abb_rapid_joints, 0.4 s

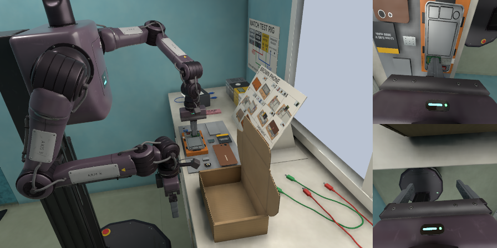R joints -30 0 -2 124 -22 -94 23, 292 -185 753, 0 0 -100, 0 -100 0, 110. L joints 89 36 -116 101 -64 -6 61, 437 159 805, 0 0 -100, -100 4 0, 0. Torso joints 729. Base. Camera 276 -855 1395, 11 88 -47, 98 -17 -8
T_ROB_R: MoveAbsJ [-30.4,-0.3,-2.0,123.7,-21.9,-93.6,23.4], vmax, fine, tool0;
T_ROB_R: g_MoveTo 110.0;
T_ROB_L: MoveAbsJ [88.6,36.5,-115.7,101.1,-64.2,-6.2,61.2], vmax, fine, tool0;
T_ROB_L: g_MoveTo 0.0;
Set_torso [729.5];
Set_base [0.0,0.0,0.0];

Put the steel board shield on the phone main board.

T_ROB_R: MoveAbsJ [-30.3,-0.4,-2.0,123.6,-21.9,-93.6,23.3], vmax, fine, tool0;
T_ROB_L: MoveAbsJ [89.8,32.0,-113.3,95.7,-66.7,-2.5,61.0], vmax, fine, tool0;
T_ROB_L: g_MoveTo 24.0;
Set_base [-0.1,0.1,0.0];
